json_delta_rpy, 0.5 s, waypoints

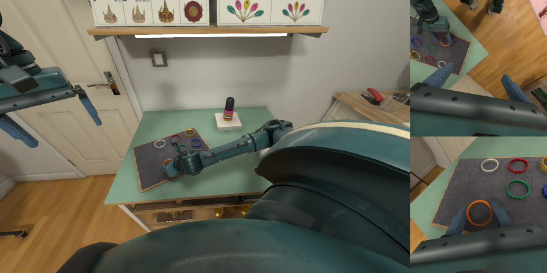R 477 -152 852, 73 14 -67, 19 -98 0, 58. L 478 49 1150, 0 0 -100, 0 100 0, 110. Base. Head -38 43. Camera 94 -51 1352, 57 -45 -68, -62 -79 0

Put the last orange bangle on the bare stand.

{"right": {"position": {"x": 18.3, "y": -89.7, "z": 64.6}, "rotation": {"roll": 0.0, "pitch": 0.0, "yaw": -9.7}, "grip": 0.49}, "left": {"position": {"x": -0.1, "y": -0.1, "z": 0.0}}}
